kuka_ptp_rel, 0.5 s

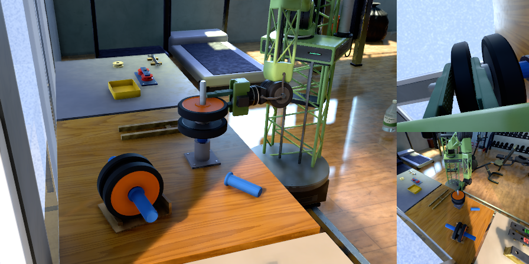R joints -15 59 108 -123 83 80, 976 41 179, 76 -65 0, 0 0 -100, 26. Torso joints 726. Base. Camera 2012 652 664, -76 -47 -44, -53 85 1

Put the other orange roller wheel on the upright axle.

PTP_REL {A1 0.00, A2 0.30, A3 -0.15, A4 0.01, A5 0.02, A6 0.05}
GRIP(36.9)
